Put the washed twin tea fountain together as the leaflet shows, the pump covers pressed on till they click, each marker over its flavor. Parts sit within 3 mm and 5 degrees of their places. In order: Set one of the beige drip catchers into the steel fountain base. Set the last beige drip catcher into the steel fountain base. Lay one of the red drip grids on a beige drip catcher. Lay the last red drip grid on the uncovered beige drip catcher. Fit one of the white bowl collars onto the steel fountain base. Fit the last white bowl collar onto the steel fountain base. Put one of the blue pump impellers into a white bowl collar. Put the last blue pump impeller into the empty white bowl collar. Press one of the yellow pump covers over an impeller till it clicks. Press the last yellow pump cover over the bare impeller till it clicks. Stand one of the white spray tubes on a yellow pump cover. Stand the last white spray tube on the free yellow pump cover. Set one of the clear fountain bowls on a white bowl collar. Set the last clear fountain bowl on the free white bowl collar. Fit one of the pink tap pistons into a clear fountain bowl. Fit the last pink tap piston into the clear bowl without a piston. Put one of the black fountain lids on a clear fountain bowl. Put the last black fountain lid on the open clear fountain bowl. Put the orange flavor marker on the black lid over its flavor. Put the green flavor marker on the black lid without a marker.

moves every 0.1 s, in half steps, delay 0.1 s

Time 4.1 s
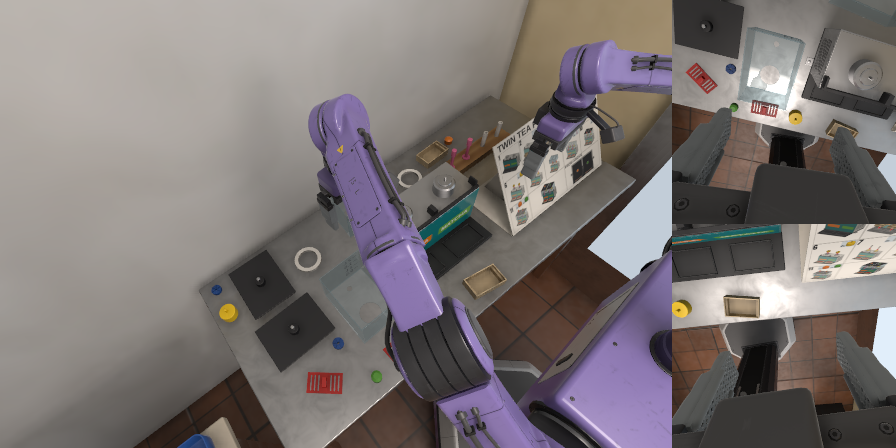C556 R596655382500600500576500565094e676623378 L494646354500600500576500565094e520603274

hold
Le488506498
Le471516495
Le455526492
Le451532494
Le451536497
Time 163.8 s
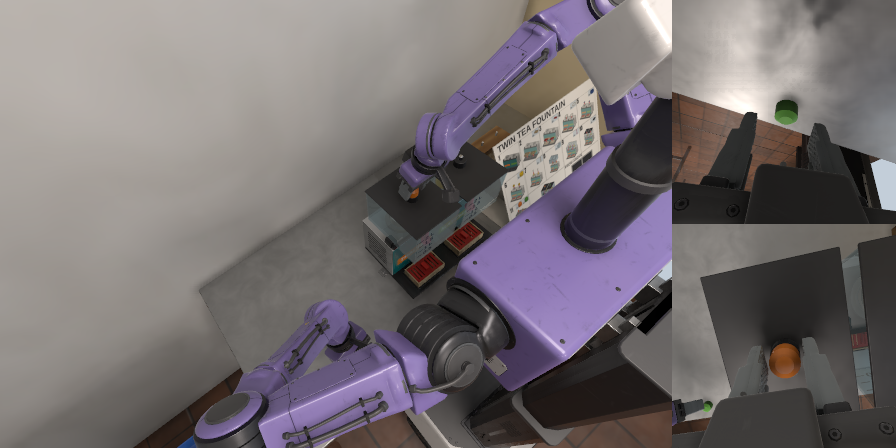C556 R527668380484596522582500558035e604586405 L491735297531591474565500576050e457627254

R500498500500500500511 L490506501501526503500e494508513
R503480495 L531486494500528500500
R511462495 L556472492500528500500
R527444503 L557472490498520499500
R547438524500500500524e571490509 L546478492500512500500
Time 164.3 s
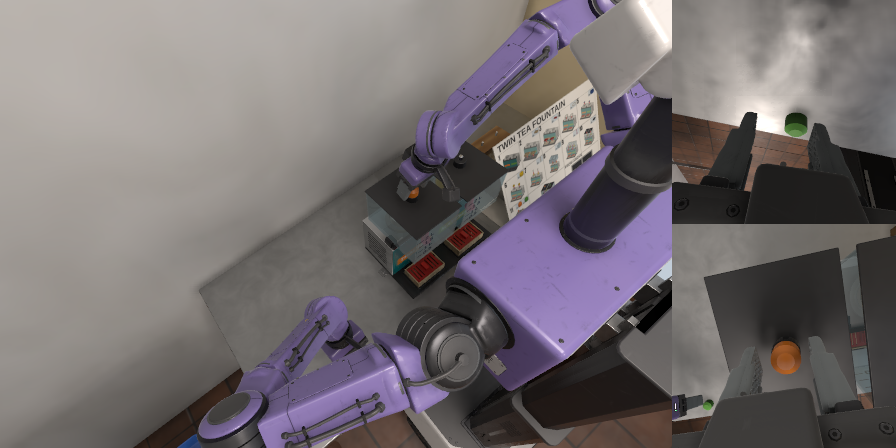C556 R527666379484596522582500558046e606585405 L490736297525592469578500562050e456629255

R574440559497500498500e608508526
R596448591492500494500e634528537
R609464614486500488500e643546538 L504498501
R612480623480500484500e632560533
R609496631476500479500e610568526
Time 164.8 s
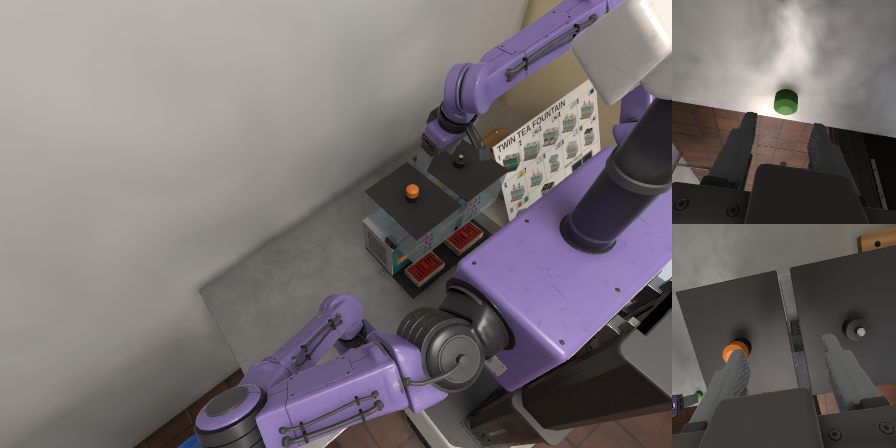C556 R543653392486597518582501558070e629587410 L496733296523592468581500558050e455628257

R602506631473500479500e590566520
R591514626478500483500e572558512
R578514613485500487500e553548507
R560512586
R540508558
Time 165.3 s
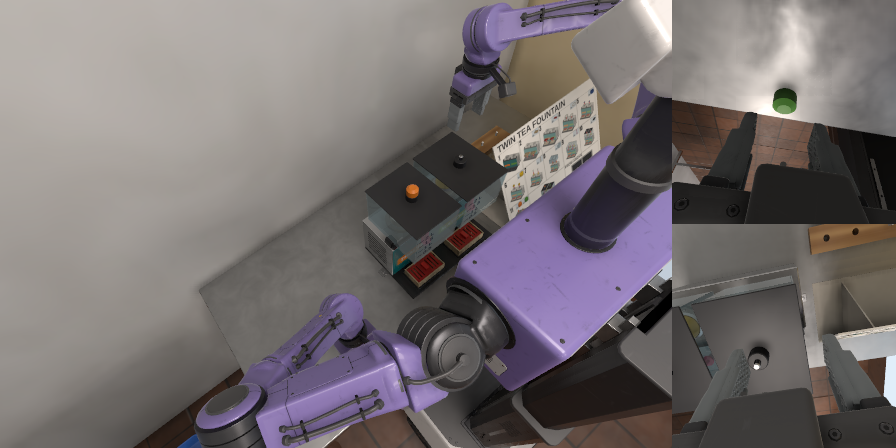C556 R564654420497600501581501558070e649601414 L496733296523592467581500558050e456628257

R520504531
R508502513
hold
hold
L500500500
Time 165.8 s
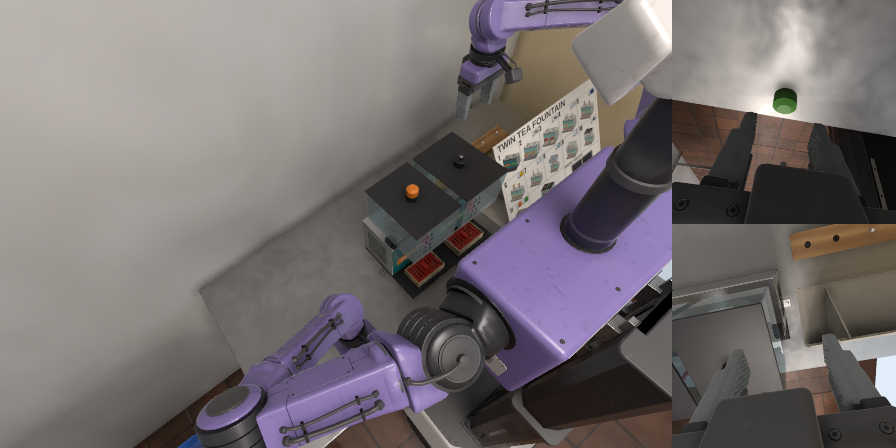C556 R569655427499600500582500558070e652604414 L496733296523592467581500558050e456628257

L500504500
L503520495498500499500
R500500500 L508540488
L511554483
L513558480
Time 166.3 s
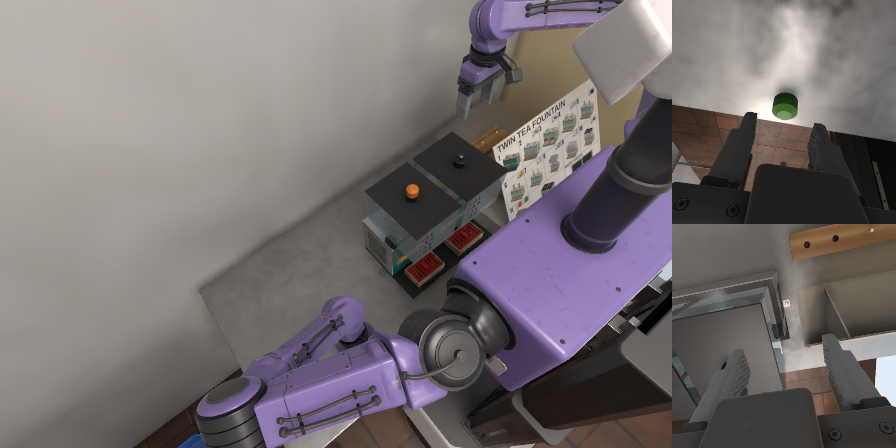C556 R569655427499600500582500558070e652604414 L497738295524591466581500558050e454629260

L513548485e490520529
L511534488e494518516
hold
L502506497
hold
